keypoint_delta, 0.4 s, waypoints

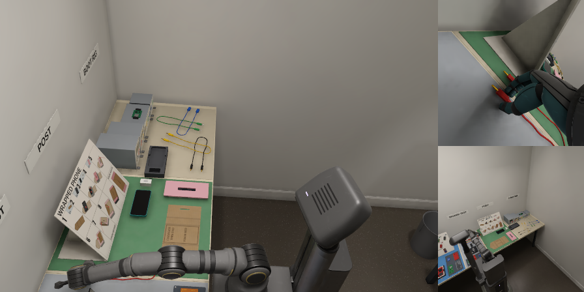R -382 1301 735, 0 100 0, -6 0 100, 21, tips 12 22 105, 20 56 105, 5 56 105. Base. Camera 1314, 5 65 76, 100 -8 0

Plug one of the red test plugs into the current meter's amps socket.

R500502500500500516502500487t500508499i500494500m500492500 B500500500
